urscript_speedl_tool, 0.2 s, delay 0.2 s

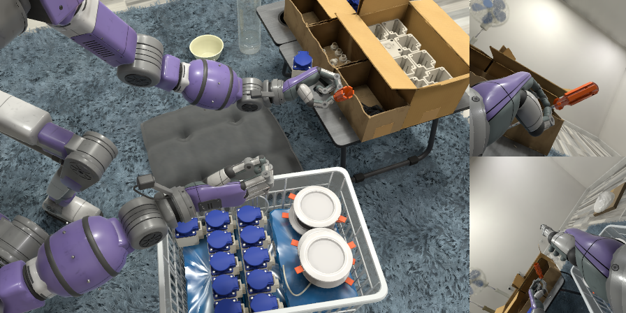R -11 658 476, 41 0 91, 91 0 -41, 0, tips 65 96 79, 23 80 105, 5 84 111, -13 78 106. L 213 785 715, 80 14 -59, -57 50 -65, 0, tips 18 -37 106, 19 -52 108, 6 -45 63, -10 -43 56. Camera 1166, -4 82 58, 100 4 0

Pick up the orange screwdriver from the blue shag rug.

speedl(in_tool([0.000, 0.000, 0.000, 0.00, 0.00, 0.00]), a=5) # right
rq_move(255) # right
set_thumb([0.000, 0.000, 0.000]) # right
set_index([0.000, 0.000, 0.000]) # right
set_middle([0.000, 0.000, 0.000]) # right
set_ring([0.000, 0.000, 0.000]) # right
speedl(in_tool([0.000, 0.000, 0.000, 0.00, 0.00, 0.00]), a=5) # left
rq_move(255) # left
set_thumb([0.000, 0.000, 0.000]) # left
set_index([0.000, 0.000, 0.000]) # left
set_middle([0.000, 0.000, 0.000]) # left
set_ring([0.000, 0.000, 0.000]) # left
